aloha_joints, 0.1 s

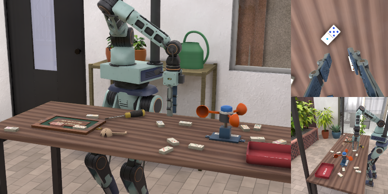R joints -25 57 59 107 -61 56 7, 214 439 76, 0 -1 -100, -96 -27 0, 46. Torso joints 387. Base. Camera 1741 1423 590, -78 -58 -24, -60 80 0
[-0.429, 0.998, 1.031, 1.865, -1.069, 0.974, 0.127, 0.33, 0.387, 0.000, 0.000, 0.000]

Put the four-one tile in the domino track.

[-0.535, 1.037, 1.023, 1.804, -1.078, 0.989, 0.190, 0.33, 0.387, 0.000, 0.000, 0.000]
